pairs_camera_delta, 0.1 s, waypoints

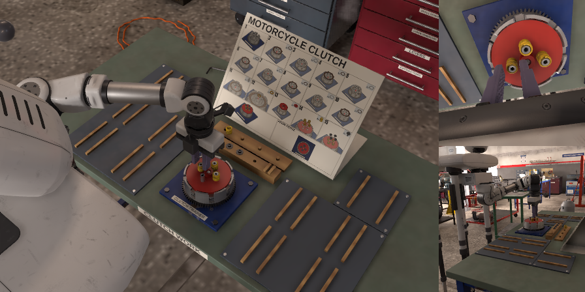R -46 39 1198, -1 65 76, 79 47 -40, 24. Base. Camera 1026, 0 -65 -76

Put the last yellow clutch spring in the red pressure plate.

position x=+10 y=-35 z=-10 rotation rx=-0.1 ry=-0.6 rz=-0.3 grip=+4 | base forward=+0 left=+0 turn_left=+0.0
